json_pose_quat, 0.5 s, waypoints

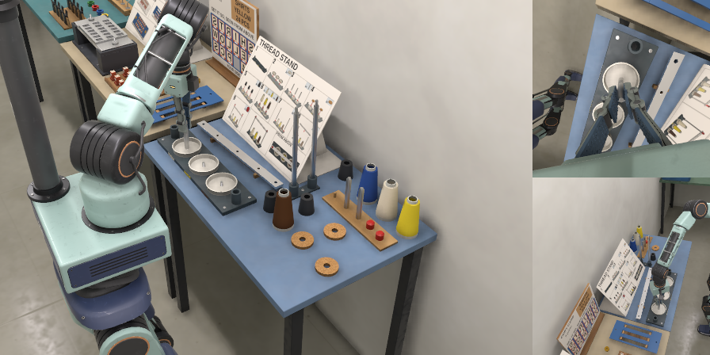R 375 492 106, 0 0 -100, 78 62 0, 13. Base. Camera -187 -1024 1151, 38 69 -62, 87 -49 0
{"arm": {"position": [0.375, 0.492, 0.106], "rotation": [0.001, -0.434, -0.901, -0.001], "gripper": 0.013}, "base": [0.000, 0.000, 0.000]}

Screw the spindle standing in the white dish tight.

{"arm": {"rotation": [-0.001, -0.838, -0.545, 0.002], "gripper": 0.001}}
